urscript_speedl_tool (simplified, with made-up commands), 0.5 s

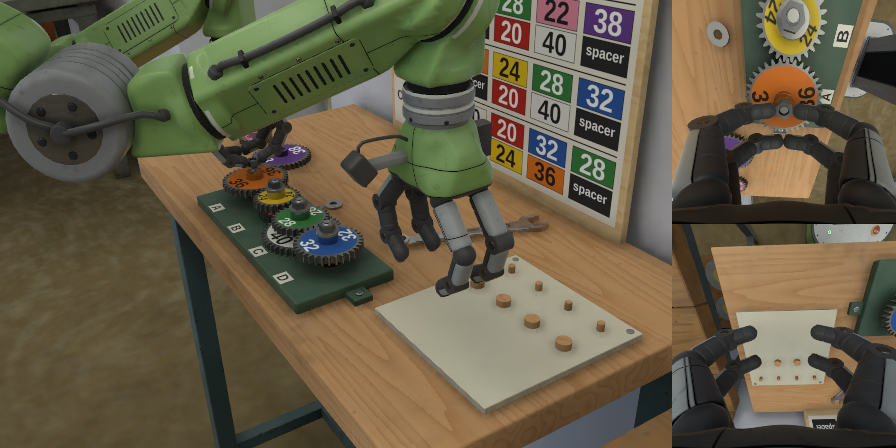R 72 361 579, 0 100 0, -47 0 88, 55, tips 19 -35 136, 18 36 135, -18 35 135, -18 -35 135. L -155 401 964, 0 100 0, -85 0 -53, 16, tips 19 16 130, 18 -16 131, -18 -8 128, -18 7 128. Base. Camera 466, -3 47 88, 100 7 0

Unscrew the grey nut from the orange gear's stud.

right: speedl(in_tool([0.000, 0.000, 0.000, 0.00, 0.00, 0.00]), a=5)
right: rq_move(144)
right: set_thumb([0.000, 0.000, 0.000])
right: set_index([0.000, 0.000, 0.000])
right: set_middle([0.000, 0.000, 0.000])
right: set_ring([0.000, 0.000, 0.000])
left: speedl(in_tool([0.019, -0.032, 0.001, -0.01, -0.01, 2.20]), a=5)
left: rq_move(209)
left: set_thumb([0.000, 0.006, 0.000])
left: set_index([0.000, -0.003, 0.000])
left: set_middle([0.000, -0.018, 0.006])
left: set_ring([0.000, 0.017, 0.004])
set_base([0.000, 0.000, 0.000])
